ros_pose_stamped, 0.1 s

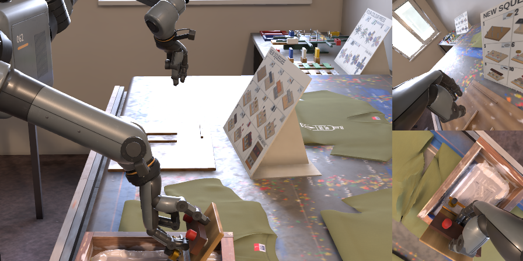R 567 -359 94, 88 14 -45, -45 -7 -89, 30, tips 16 20 124, 25 66 124, 6 66 123, -14 43 56. L 400 410 193, -1 0 -100, -12 -99 0, 21, tips 17 -28 124, 25 -65 125, 6 -65 125, -13 -40 67. Base. Camera 734 -1441 657, -14 94 -32, 99 15 0
right_pose: {position: {x: 0.5669, y: -0.3593, z: 0.0937}, orientation: {x: -0.648, y: 0.554, z: -0.338, w: 0.399}}
right_gripper: {position: 0.0298}
right_thumb: {thumb_x: 0.0155, thumb_y: 0.0198, thumb_z: 0.1238}
right_index: {index_x: 0.0253, index_y: 0.0659, index_z: 0.1235}
right_middle: {middle_x: 0.0056, middle_y: 0.0664, middle_z: 0.1229}
right_ring: {ring_x: -0.0136, ring_y: 0.0432, ring_z: 0.0562}
left_pose: {position: {x: 0.4003, y: 0.4101, z: 0.1928}, orientation: {x: -0.998, y: 0.059, z: 0.005, w: 0.001}}
left_gripper: {position: 0.0208}
left_thumb: {thumb_x: 0.0167, thumb_y: -0.0280, thumb_z: 0.1239}
left_index: {index_x: 0.0252, index_y: -0.0655, index_z: 0.1247}
left_middle: {middle_x: 0.0056, middle_y: -0.0653, middle_z: 0.1247}
left_ring: {ring_x: -0.0131, ring_y: -0.0402, ring_z: 0.0666}
base: {forward: 0.0000, left: 0.0000, turn_left: 0.000}

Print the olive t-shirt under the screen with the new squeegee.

right_pose: {position: {x: 0.5914, y: -0.3566, z: 0.0909}, orientation: {x: -0.643, y: 0.551, z: -0.344, w: 0.405}}
right_gripper: {position: 0.0148}
right_thumb: {thumb_x: 0.0213, thumb_y: 0.0558, thumb_z: 0.1119}
right_index: {index_x: 0.0243, index_y: 0.0514, index_z: 0.1187}
right_middle: {middle_x: 0.0056, middle_y: 0.0556, middle_z: 0.1195}
right_ring: {ring_x: -0.0134, ring_y: 0.0427, ring_z: 0.0566}
left_pose: {position: {x: 0.4021, y: 0.4090, z: 0.1930}, orientation: {x: -0.998, y: 0.059, z: 0.005, w: 0.002}}
left_gripper: {position: 0.0211}
left_thumb: {thumb_x: 0.0168, thumb_y: -0.0280, thumb_z: 0.1239}
left_index: {index_x: 0.0253, index_y: -0.0654, index_z: 0.1247}
left_middle: {middle_x: 0.0056, middle_y: -0.0652, middle_z: 0.1247}
left_ring: {ring_x: -0.0133, ring_y: -0.0403, ring_z: 0.0661}
